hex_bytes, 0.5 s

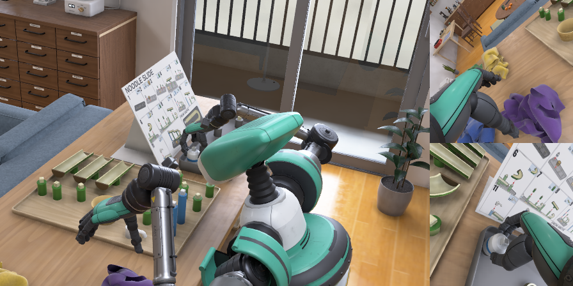R 7 917 1629, 1 100 -1, -85 1 52, 34, tips 16 20 124, 24 69 125, 6 69 125, -10 43 56, -22 42 51. L -151 769 961, 0 100 0, 94 0 -33, 96, tips 15 12 123, 21 -106 124, 4 -106 125, -13 -107 122, -28 -104 102. Base. Camera 975, 4 47 88, 100 -9 0

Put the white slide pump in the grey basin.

8048027E47F27FF7FB93E7EF69784F81C8B18238038B6833800800800800800800800800800800800800000800800800800800800800800800800800800800800800800800800
